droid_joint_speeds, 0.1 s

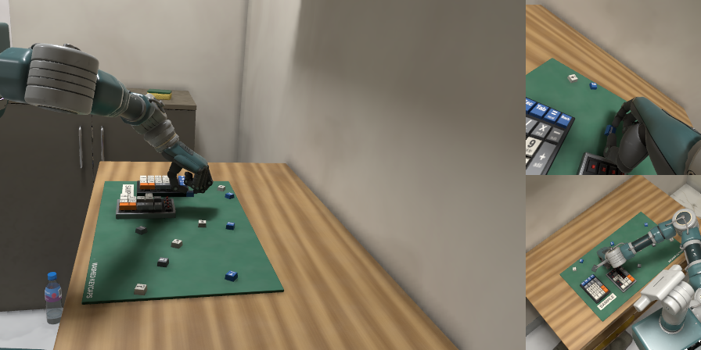R joints 94 27 -111 107 48 -67 93, 553 5 40, 0 1 -100, 100 2 0, 4, tips 18 33 106, 19 60 108, 6 44 65, -10 41 58, -21 41 53. Torso joints 648. Base. Camera 634 -1065 463, 8 95 -32, 99 -5 9

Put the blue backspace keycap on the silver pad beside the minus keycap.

[-0.47, -0.30, 0.18, -0.23, 0.08, -1.20, 1.42, 1.00, 0.000, 0.000, 0.000, 0.000, 0.000, 0.000, 0.000, 0.000, 0.000, 0.000, 0.000, 0.000, 0.000, 0.000, 0.000, 0.148, 0.000, 0.000, 0.00]
